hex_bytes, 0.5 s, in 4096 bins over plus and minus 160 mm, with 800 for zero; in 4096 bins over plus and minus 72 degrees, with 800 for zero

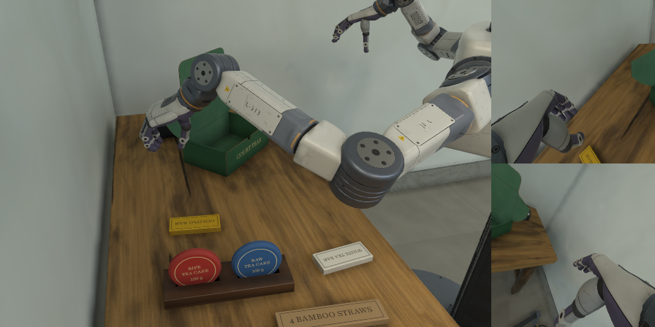R 363 329 1369, -14 99 9, -82 -17 55, 96, tips 15 -12 123, 21 106 124, 4 106 125, -13 107 122, -28 104 102. L -171 400 771, -7 98 19, 99 10 -13, 36, tips 15 -21 125, 21 -72 125, 4 -72 125, -12 -73 122, -28 -75 109. Base. Camera 607, 0 51 86, 100 0 0

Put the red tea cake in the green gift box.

8008008008008008000008008008008008008008008008008008008008008008002DAA6A7C37797C6B889F6800800800800800800800800800800800800800800800800800800
